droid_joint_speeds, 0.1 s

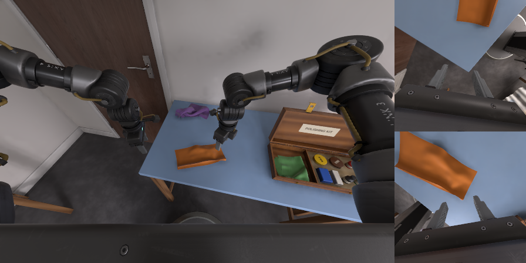R joints 100 16 -112 109 -68 3 131, 468 -118 130, 0 1 -100, 78 -63 -1, 61. L joints 110 32 -123 123 -62 3 96, 443 234 152, 0 0 -100, -99 -17 0, 57. Torso joints 740. Base. Head 0 52. Camera 126 0 649, 62 0 -78, 0 -100 0

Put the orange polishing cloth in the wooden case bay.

[0.03, -0.20, -0.05, -0.11, 0.10, 0.06, 0.61, 0.45, 0.08, 0.00, 0.03, 0.02, -0.03, 0.08, 0.03, 0.48, -0.034, 0.000, 0.000, 0.00, 0.00, 0.00]
